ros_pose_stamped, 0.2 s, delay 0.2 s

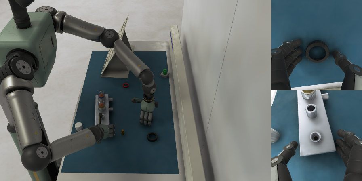R 360 -105 932, -1 71 -70, 100 3 0, 94, tips 0 -56 145, 23 55 147, 0 55 147, -23 55 147. L 612 5 919, -1 1 -100, 27 96 1, 74, tips 0 47 146, 23 -44 147, 0 -44 147, -23 -45 147. Base. Camera 583 -1103 2095, -3 75 -66, 100 2 -1
right_pose: {position: {x: 0.3600, y: -0.1046, z: 0.9317}, orientation: {x: -0.643, y: -0.662, z: -0.270, w: 0.274}}
right_gripper: {position: 0.0935}
right_thumb: {thumb_x: 0.0000, thumb_y: -0.0564, thumb_z: 0.1453}
right_index: {index_x: 0.0230, index_y: 0.0549, index_z: 0.1469}
right_middle: {middle_x: 0.0000, middle_y: 0.0549, middle_z: 0.1468}
right_ring: {ring_x: -0.0230, ring_y: 0.0549, ring_z: 0.1469}
left_pose: {position: {x: 0.6119, y: 0.0053, z: 0.9188}, orientation: {x: -0.135, y: -0.991, z: -0.004, w: 0.005}}
left_gripper: {position: 0.0737}
left_thumb: {thumb_x: 0.0000, thumb_y: 0.0470, thumb_z: 0.1455}
left_index: {index_x: 0.0230, index_y: -0.0445, index_z: 0.1468}
left_middle: {middle_x: 0.0000, middle_y: -0.0444, middle_z: 0.1467}
left_ring: {ring_x: -0.0230, ring_y: -0.0445, ring_z: 0.1469}
base: {forward: 0.0000, left: 0.0000, turn_left: 0.000}

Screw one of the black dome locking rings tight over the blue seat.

right_pose: {position: {x: 0.3603, y: -0.1045, z: 0.9316}, orientation: {x: -0.644, y: -0.661, z: -0.270, w: 0.275}}
right_gripper: {position: 0.0929}
right_thumb: {thumb_x: 0.0000, thumb_y: -0.0545, thumb_z: 0.1447}
right_index: {index_x: 0.0230, index_y: 0.0547, index_z: 0.1467}
right_middle: {middle_x: 0.0000, middle_y: 0.0547, middle_z: 0.1467}
right_ring: {ring_x: -0.0230, ring_y: 0.0551, ring_z: 0.1461}
left_pose: {position: {x: 0.6121, y: 0.0059, z: 0.9188}, orientation: {x: -0.135, y: -0.991, z: -0.004, w: 0.005}}
left_gripper: {position: 0.0720}
left_thumb: {thumb_x: 0.0000, thumb_y: 0.0465, thumb_z: 0.1455}
left_index: {index_x: 0.0230, index_y: -0.0441, index_z: 0.1468}
left_middle: {middle_x: 0.0000, middle_y: -0.0424, middle_z: 0.1467}
left_ring: {ring_x: -0.0230, ring_y: -0.0442, ring_z: 0.1469}
